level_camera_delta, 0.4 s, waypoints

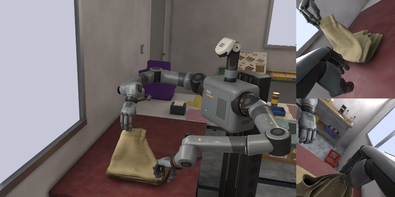R -78 632 1400, -5 98 -18, -24 -19 -95, 0, tips 15 36 124, 24 51 125, 6 52 125, -13 48 121. L 103 776 1187, -11 98 13, 62 17 -77, 30, tips 17 -24 123, 26 -70 125, 6 -70 124, -15 -71 121. Base. Camera 911, 1 32 95, 100 -3 0

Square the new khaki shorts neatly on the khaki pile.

R490490449513500497500t503520493i499489496m500495498r500500500 L500500500500500500501t500501500i500500500m500500500r500500500 B500500500
